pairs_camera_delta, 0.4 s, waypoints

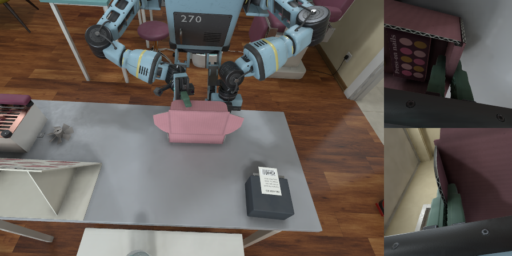R -14 -74 660, 26 66 -70, -4 73 68, 2. L 123 -26 816, -5 75 66, 100 3 3, 9. Base. Camera 693, 4 -60 -80

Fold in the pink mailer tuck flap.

R: position x=-1 y=+8 z=+4 rotation rx=-14.4 ry=-0.2 rz=+0.6 grip=-2 | L: position x=+0 y=+0 z=+0 rotation rx=-0.2 ry=-0.1 rz=+0.0 grip=-9 | base forward=+0 left=+0 turn_left=+0.0
